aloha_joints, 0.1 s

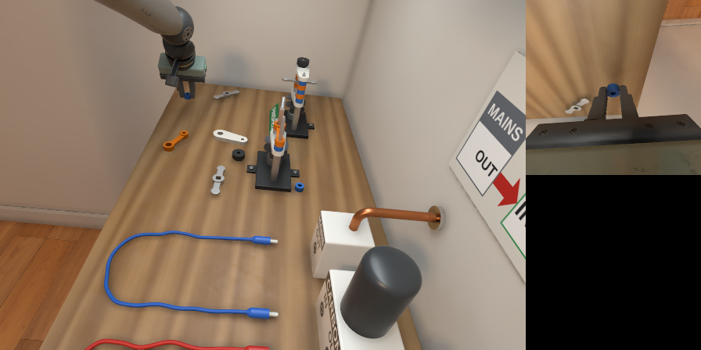R joints -14 69 3 53 13 37 -36, 777 246 56, 31 27 -91, -67 74 0, 19. Torso joints 586. Base. Camera 252 -438 493, 62 45 -64, 66 -75 10
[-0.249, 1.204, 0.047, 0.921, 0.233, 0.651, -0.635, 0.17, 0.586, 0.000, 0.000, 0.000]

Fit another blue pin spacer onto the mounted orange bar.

[-0.146, 1.108, 0.099, 1.040, 0.240, 0.665, -0.781, 0.00, 0.585, 0.000, 0.000, 0.000]
